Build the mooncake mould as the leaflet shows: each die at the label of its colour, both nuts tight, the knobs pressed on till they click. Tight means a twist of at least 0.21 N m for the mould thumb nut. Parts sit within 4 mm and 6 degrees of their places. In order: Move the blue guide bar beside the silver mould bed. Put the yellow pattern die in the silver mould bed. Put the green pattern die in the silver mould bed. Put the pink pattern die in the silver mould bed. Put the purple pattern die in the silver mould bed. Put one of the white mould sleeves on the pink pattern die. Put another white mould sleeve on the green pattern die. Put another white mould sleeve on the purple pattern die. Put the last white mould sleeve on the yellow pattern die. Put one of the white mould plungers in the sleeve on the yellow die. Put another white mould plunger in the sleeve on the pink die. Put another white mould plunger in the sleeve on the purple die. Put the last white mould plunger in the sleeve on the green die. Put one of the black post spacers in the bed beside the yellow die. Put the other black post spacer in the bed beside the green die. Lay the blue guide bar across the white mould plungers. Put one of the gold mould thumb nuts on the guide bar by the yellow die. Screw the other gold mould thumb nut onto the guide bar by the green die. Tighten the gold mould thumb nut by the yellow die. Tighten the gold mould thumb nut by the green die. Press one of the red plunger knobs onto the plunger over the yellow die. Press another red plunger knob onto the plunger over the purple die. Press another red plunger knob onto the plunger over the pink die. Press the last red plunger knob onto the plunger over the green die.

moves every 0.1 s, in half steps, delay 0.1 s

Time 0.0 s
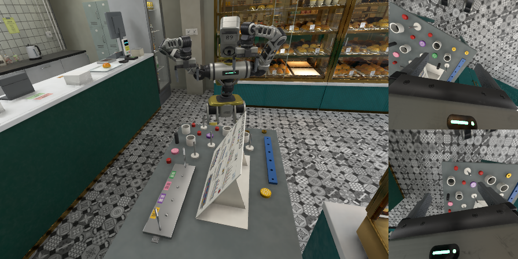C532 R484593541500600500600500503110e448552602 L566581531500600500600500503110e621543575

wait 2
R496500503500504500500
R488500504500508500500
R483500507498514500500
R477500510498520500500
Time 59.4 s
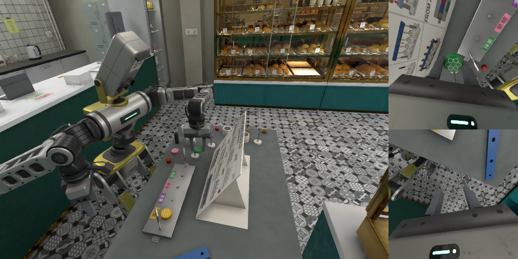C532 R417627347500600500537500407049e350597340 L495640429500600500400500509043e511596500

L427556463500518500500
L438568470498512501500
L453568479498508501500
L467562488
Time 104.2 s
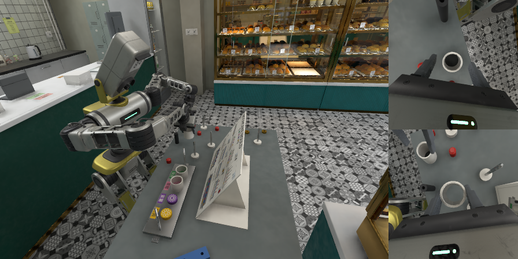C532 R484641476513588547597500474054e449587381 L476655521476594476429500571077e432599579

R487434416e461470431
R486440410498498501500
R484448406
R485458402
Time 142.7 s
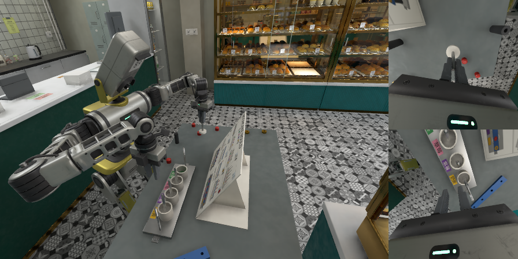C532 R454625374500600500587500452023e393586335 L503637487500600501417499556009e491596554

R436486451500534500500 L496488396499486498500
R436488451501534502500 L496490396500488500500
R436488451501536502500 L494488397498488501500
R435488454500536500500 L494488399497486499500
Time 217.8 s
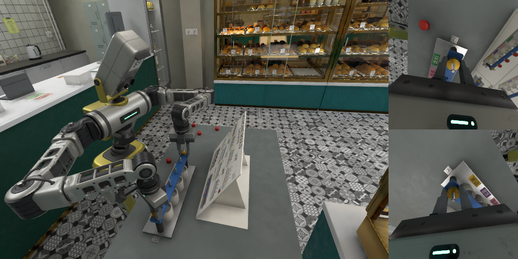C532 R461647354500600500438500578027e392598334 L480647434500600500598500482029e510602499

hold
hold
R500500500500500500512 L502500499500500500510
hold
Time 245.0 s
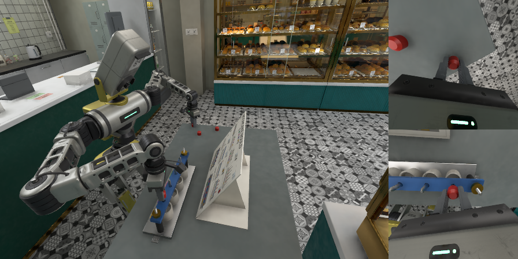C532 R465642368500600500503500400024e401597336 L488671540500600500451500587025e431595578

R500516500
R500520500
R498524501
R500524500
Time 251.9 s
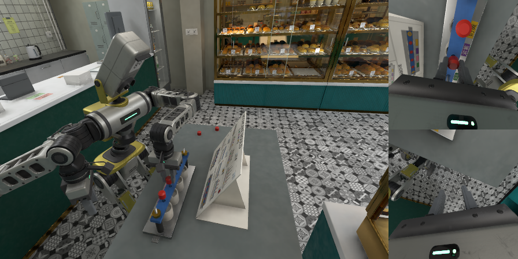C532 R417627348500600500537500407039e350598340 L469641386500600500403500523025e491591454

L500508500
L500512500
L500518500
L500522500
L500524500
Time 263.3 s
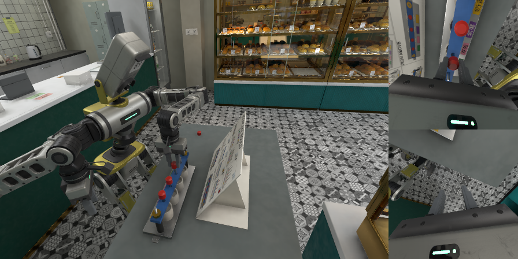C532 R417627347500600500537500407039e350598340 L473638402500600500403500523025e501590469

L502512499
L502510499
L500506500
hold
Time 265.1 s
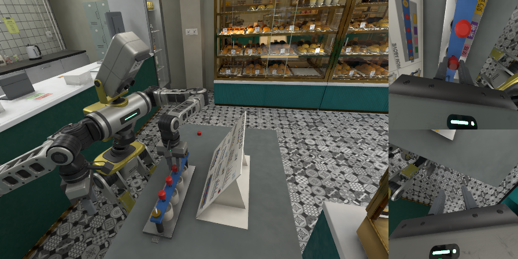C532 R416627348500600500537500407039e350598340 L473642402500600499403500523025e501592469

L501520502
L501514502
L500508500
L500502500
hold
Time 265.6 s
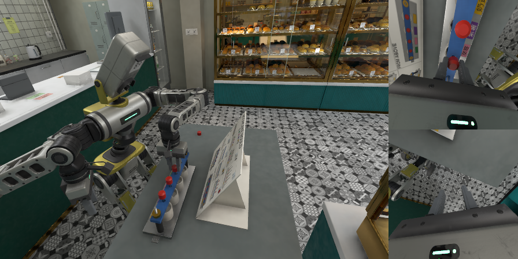C532 R417627347500600500537500407039e350599340 L473642402500600500403500523025e501591469

hold
L501502502500498500514
hold
hold
hold
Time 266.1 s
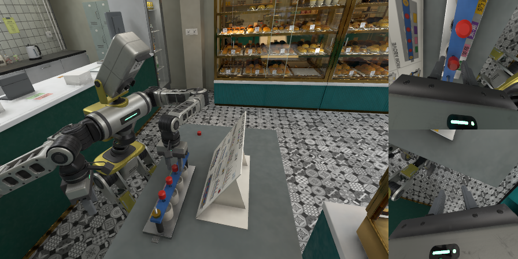C532 R417627348500600500537500407039e350599340 L473642403500600500403500522039e501592469

L499494498
L500484500
L499468504
L502452514
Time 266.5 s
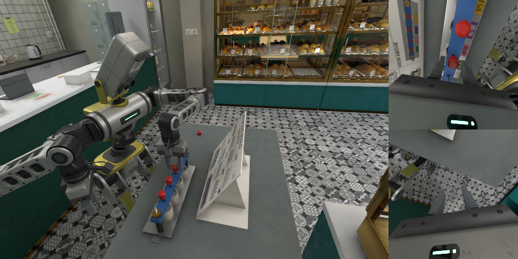C532 R417627347500600500537500407039e350598340 L473638403500600500403500522039e501590469

L507448529
L512454549500502500500
L516468568500502500509
L518486587
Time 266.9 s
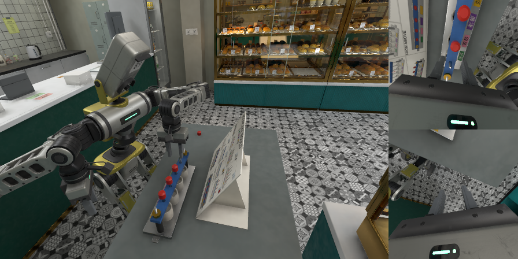C532 R417627347500600500537500407039e350598340 L476628413500600499403500523048e504585479

L521500596
L522510600
L522516600
L520520601503502501500
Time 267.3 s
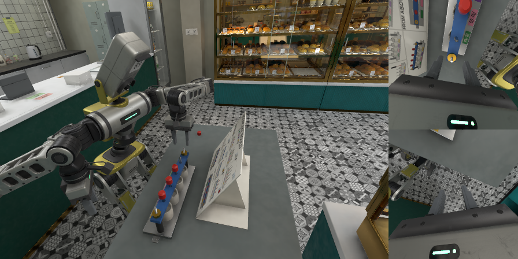C532 R417627348500600500537500407039e350599340 L480629432500600499403501523048e509587494

L520522601e499518606
L521524598e490518611
L521526598e480522612
L521526598e468522615
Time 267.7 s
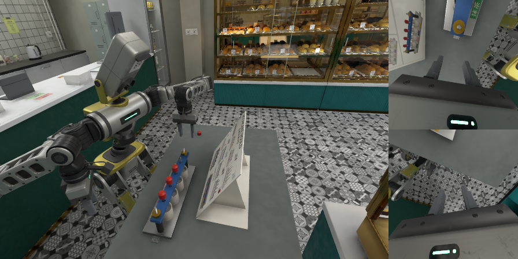C532 R417627347500600500537500407039e350598340 L485635457500600499403500524048e507593525

L521526598
L519526599502502499500
L521526598
L521528596
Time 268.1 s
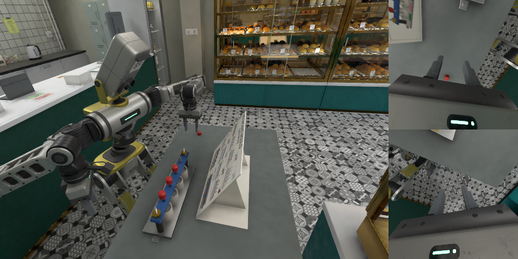C532 R417627348500600500537500407039e350598340 L490641479500600500403500525048e495598550

L521530596
L520532594
L519538591
L520546586500502500500
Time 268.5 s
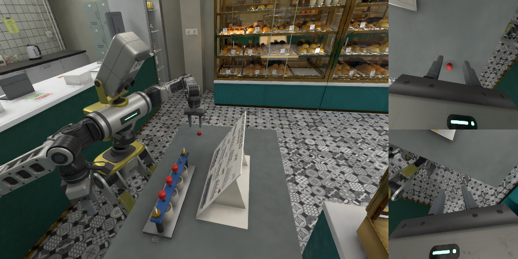C532 R417627348500600500537500407039e350598340 L494647497500600500403500525048e479600565

L518550574
L512550555
L507544535
L504534518e489502504
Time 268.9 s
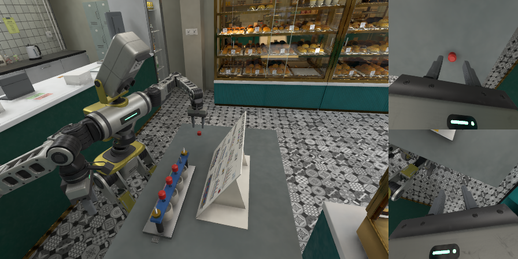C532 R417627348500600500537500407039e350598340 L497659512500600499403500526048e461599574

L502520508e496506501
hold
hold
L499500498
hold
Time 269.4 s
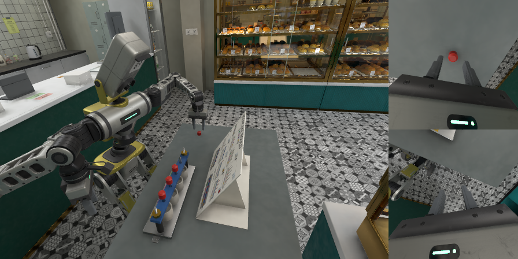C532 R417627348500600500537500407039e350598340 L498662513500600500403500526048e460600575

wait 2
L500506500
L501514502
L501524502
L501530502
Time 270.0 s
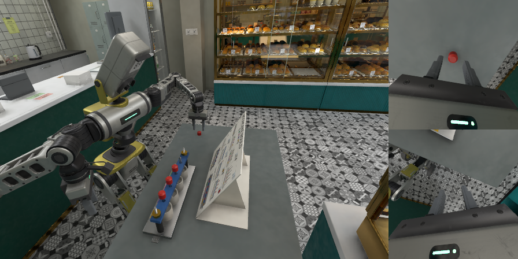C532 R417627347500600500537500407039e350598340 L498663513500600500403500526048e460599575

L500530500
L502528499
L500520500
L500510500
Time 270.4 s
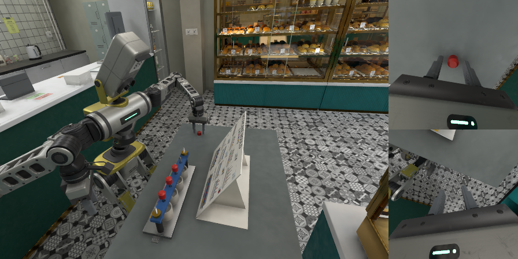C532 R417627348500600500537500407039e350598340 L498670513500600500403500526048e462599574

hold
hold
L500500500500500500463
hold
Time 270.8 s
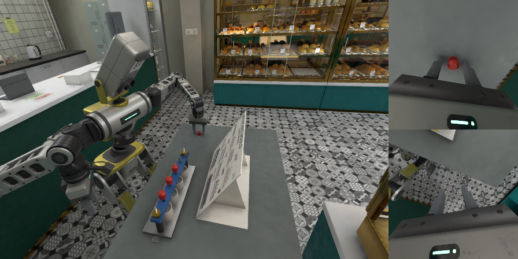C532 R417627348500600500537500407039e350598340 L498671513500600500403500526048e462599574

hold
hold
hold
hold
L499490498
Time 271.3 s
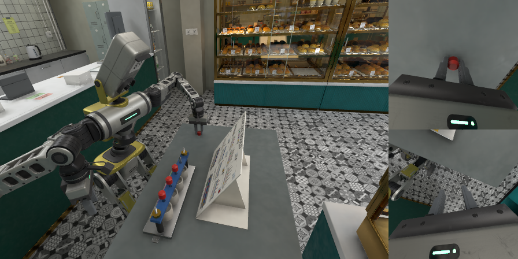C532 R417627348500600500537500407039e350598340 L498671513500600500403500526025e462599574

L498480494
L496466482
L493456465
L488448445
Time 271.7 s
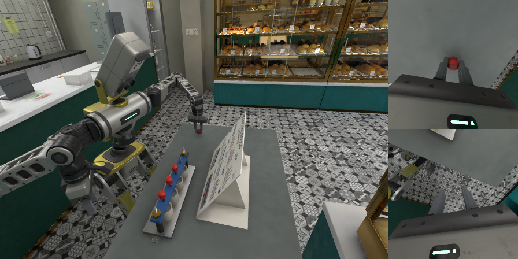C532 R417627348500600500537500407039e350598340 L497664509500600500403500526025e464600573

L486446431
L482448420500498500500
L480454414
L480458412
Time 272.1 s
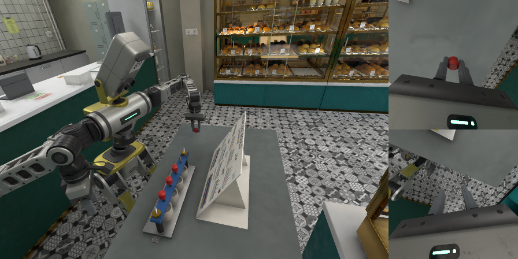C532 R417627348500600500537500407039e350598340 L493652492500600500403500525025e482601563

Re498500501 L481460409e590486416
L480464408
L480466408
L479468408500498500500
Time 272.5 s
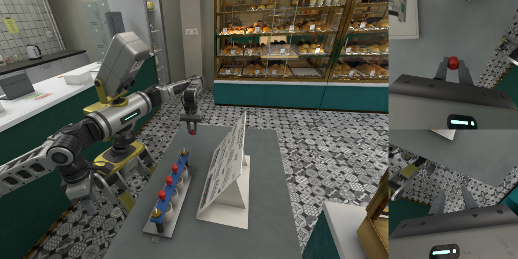C532 R417627348500600500537500407039e350598340 L489645474500600500403500525025e496599548

L480468406
L480466406
L478466406498500501500e527472395
L480470406e515468398
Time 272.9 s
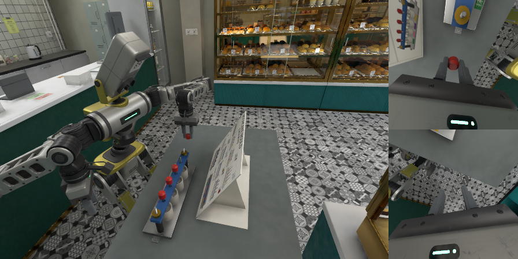C532 R417627347500600500537500407039e350598340 L484637454500600501403500524025e508594523

L480476408
L480484406
L480492408498498501500
L482502420
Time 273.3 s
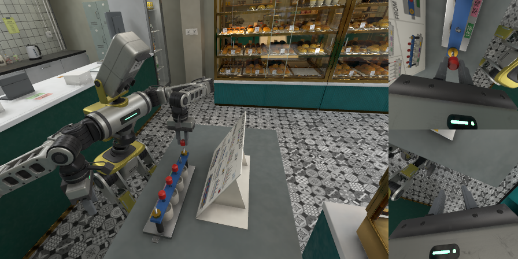C532 R417627348500600500537500407039e350598340 L479633433500600500403500524025e510589500

L485510435
L490512457
L496510476
L499506490
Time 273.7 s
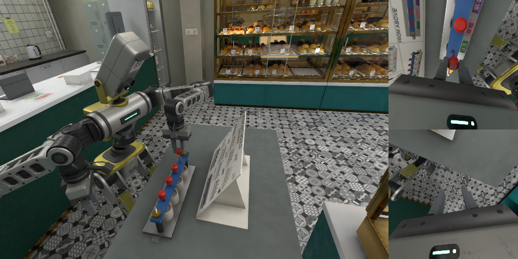C532 R417627347500600500537500407039e350598340 L477635420500600500403500523025e507588485

hold
hold
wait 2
L500504500
L502508499
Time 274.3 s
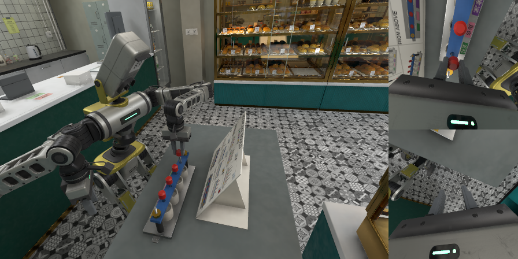C532 R417627348500600500537500407039e350598340 L476635419500600500403500523025e507589484

L503512501
L503516501
L500516500
L500514500
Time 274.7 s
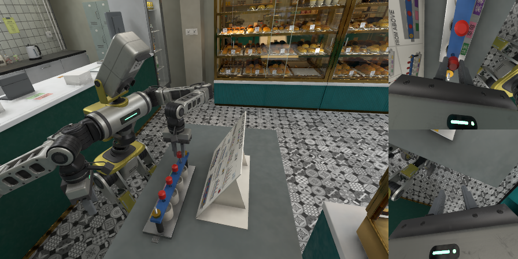C532 R417627348500600500537500407039e350598340 L477638420500600500403500523025e507590485

L500512500
L500510500
L500506500
L500504500
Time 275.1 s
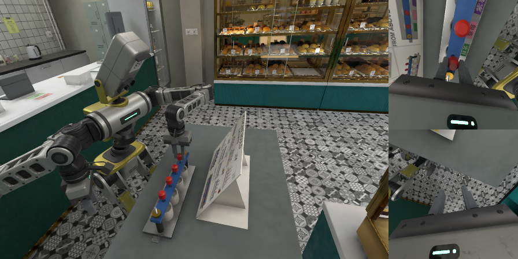C532 R417627348500600500537500407039e350598340 L477641420500600500403500523025e508592485

hold
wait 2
L500502500
L500504500
L500508500
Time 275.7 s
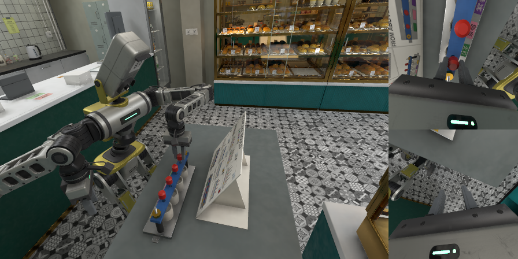C532 R417627348500600500537500407039e350598340 L477641419500600500403500523025e508592485

L500512500
L500518500
L500522500
L501524502
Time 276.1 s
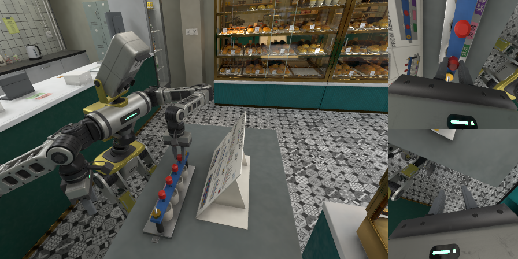C532 R416627348500600500537500407039e350598340 L477642419500600499403500523025e508592485

L501526502
hold
L501524502
L501520502
L501514502
L501508502
L501504502
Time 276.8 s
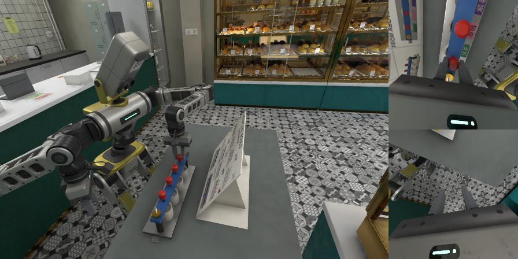C532 R416627348500600500537500407039e350598340 L477642419500600499403500523025e508592485

L501502502
hold
hold
L500502500502500499514
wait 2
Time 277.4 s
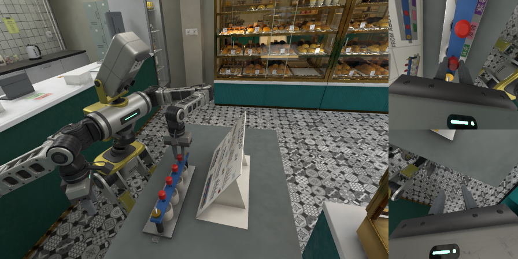C532 R417627348500600500537500407039e350598340 L477642419500600499403500523033e508592485

hold
L499494503
L501484502
L502470508
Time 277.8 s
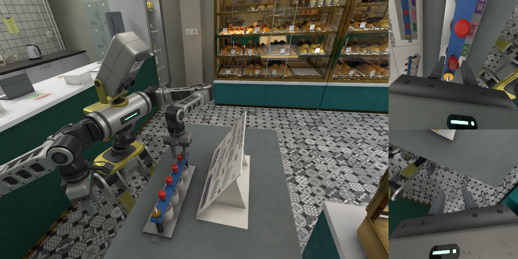C532 R417627348500600500537500407039e350598340 L477640420500600500403500523039e508592485

L506454519
L512444538
L520442556
L526448574
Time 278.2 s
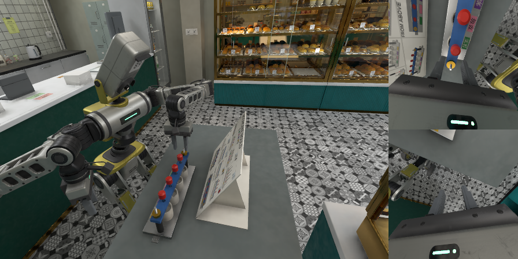C532 R417627347500600500537500407039e350598340 L480629428500600499403500523039e508587493

L529454583e501478588
L531460589e492468599
L532464593e487478601
L530472587e485496591
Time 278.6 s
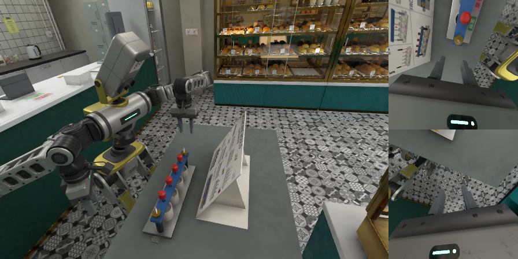C532 R417627348500600500537500407039e350598340 L487619447500600499403500523039e507582514

L527482575
L520492561
L513500540
L507502521
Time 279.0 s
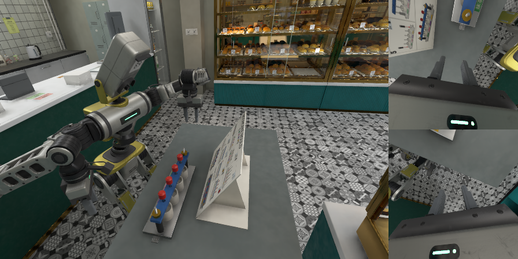C532 R417627348500600500537500407039e350598340 L491617460500600499403500523039e505584528

L502502508
hold
hold
hold
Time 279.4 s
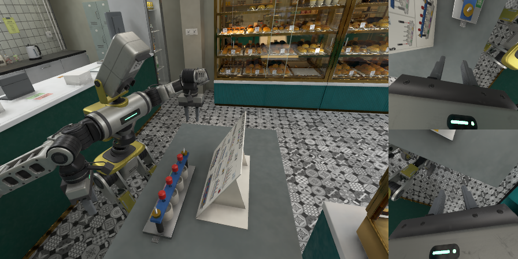C532 R417627348500600500537500407039e350598340 L491617461500600500403500523039e504584529

hold
hold
hold
hold
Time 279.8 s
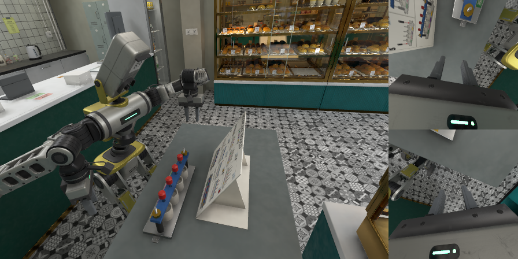C532 R417627348500600500537500407039e350598340 L491617461500600500403500523039e504584529

hold
hold
hold
hold
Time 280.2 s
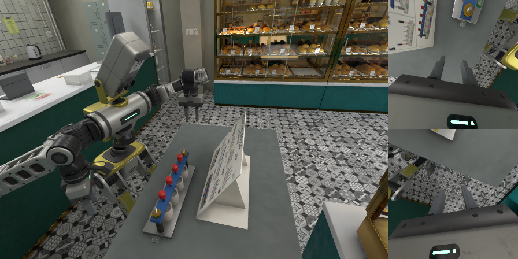C532 R417627348500600500537500407039e350598340 L491617461500600500403500523039e504584529

done
